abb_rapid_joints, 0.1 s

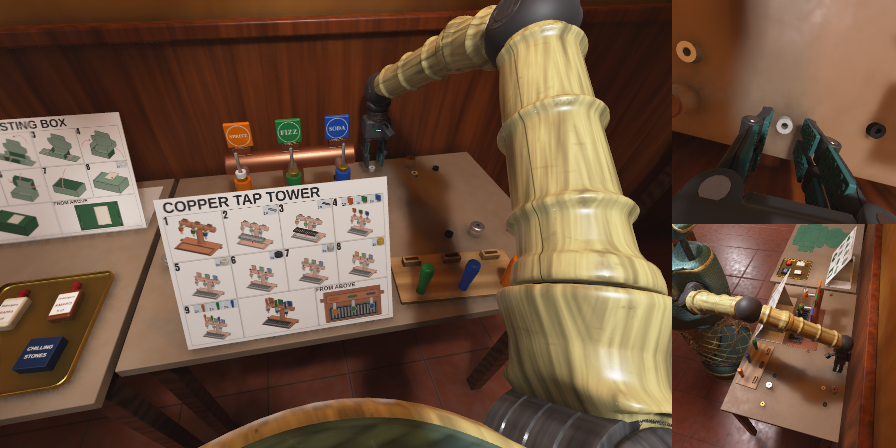R joints 122 31 14 67 -34 -58 14, 899 -508 765, 0 0 -100, 24 97 0, 37. Torso joints 468. Base. Camera 126 -34 1321, 66 -29 -69, -40 -92 0
MoveAbsJ [121.5,31.1,14.3,66.7,-33.7,-58.4,13.5], vmax, fine, tool0;
g_MoveTo 36.9;
Set_torso [468.1];
Set_base [0.0,0.0,0.0];

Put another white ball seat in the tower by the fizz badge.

MoveAbsJ [121.0,31.0,14.3,66.8,-33.7,-57.8,13.6], vmax, fine, tool0;
